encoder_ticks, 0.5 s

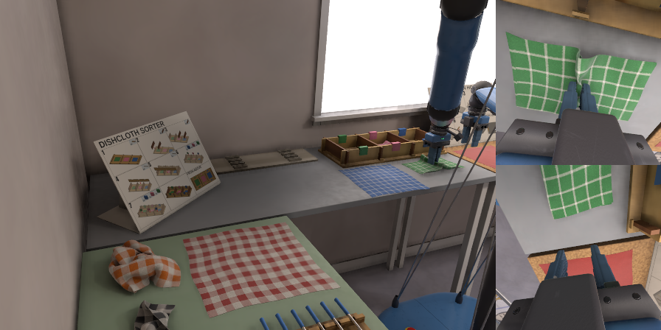R joints 15 -7 109 0 -103 -105, 383 -298 96, 0 1 -100, 100 0 0, 40. L joints -48 21 61 0 -83 48, 401 -134 25, 0 1 -100, 0 -100 -1, 10. Torso joints 787. Base. Camera -765 1124 629, 87 -32 -38, -34 -94 0
2223,1974,3290,2052,881,849,40,1508,2291,2744,2047,1106,2589,10,787,0,0,2048

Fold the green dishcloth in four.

2223,1973,3290,2052,881,849,40,1508,2278,2823,2047,1040,2588,0,787,0,0,2048
